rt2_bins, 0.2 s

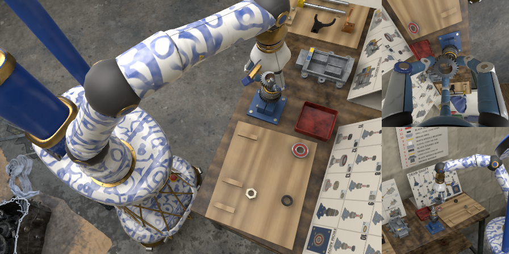R 381 412 248, 9 9 -99, -80 60 -2, 48, tips 0 -32 146, 27 16 147, -28 16 146. Base. Camera 510 -13 919, -32 27 -91, 83 55 -13

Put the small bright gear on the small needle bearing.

0 127 151 125 114 142 127 196 128 128 128 128 128 128 128 128 128 128 128 128
